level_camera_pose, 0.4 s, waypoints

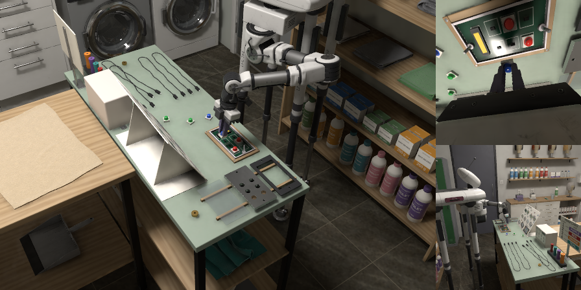R 39 1206 1397, -13 99 -7, 55 1 -84, 15. Base. Camera 1287, 1 68 74, 100 -2 0
R510802599487599493555501416015 B500500500

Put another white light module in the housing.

R517808599487599493555501417000
